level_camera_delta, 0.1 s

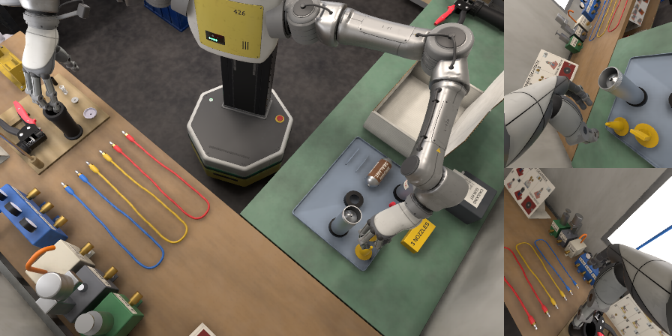R -440 699 525, 0 100 0, -29 0 -96, 104, tips 9 -10 133, 25 112 135, 7 113 135, -11 113 131. L 366 903 200, 11 96 -26, 95 -2 31, 49, tips 13 -18 134, 25 -83 136, 7 -84 135, -11 -43 71. Base. Camera 1057, 3 91 41, 100 -3 0

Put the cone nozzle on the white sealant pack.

R500500499500500500500 L506529492525506508501t500500501r500500500 B500500500
